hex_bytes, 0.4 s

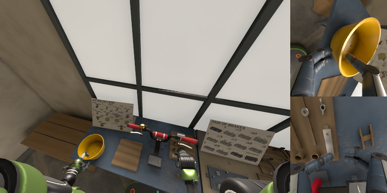R 252 868 202, 0 100 1, -26 1 -97, 22, tips 0 -20 130, 12 19 131, -12 19 131. L -432 840 195, -3 84 53, -5 -54 84, 32, tips 0 25 145, 12 -24 147, -12 -24 147. Base. Camera 1703, 0 69 72, 100 0 0

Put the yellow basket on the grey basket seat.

800800800800800800D31800800800800800800800800800800800800800800800D008007CA7FF80084480680083E806800800800
